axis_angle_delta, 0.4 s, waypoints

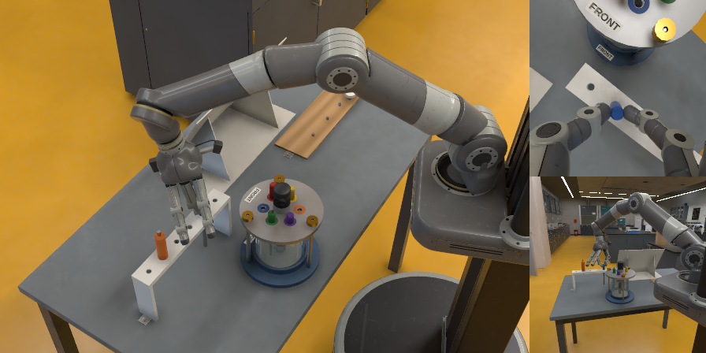R 649 152 191, -29 0 -96, -25 97 8, 14, tips 0 -21 176, 30 124 158, 0 17 178, -30 124 158. Base. Camera 291 1197 1431, 13 -67 -73, -98 -19 0

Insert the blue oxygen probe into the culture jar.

position: 0.0 0.0 1.5; gripper: 0.0; thumb: 0.0 1.0 -0.4; index: 0.0 -1.4 1.1; middle: 0.0 -1.8 -0.8; ring: 0.0 -1.3 1.0
base: 0.0 0.0 0.0
